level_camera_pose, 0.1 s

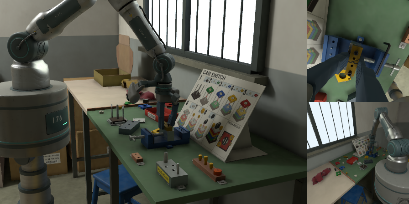R 41 432 1288, -1 100 0, -93 0 -37, 24. Base. Camera 509, 0 25 97, 100 -1 0
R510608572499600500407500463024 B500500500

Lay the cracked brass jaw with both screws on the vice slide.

R510608572499600500407500463034
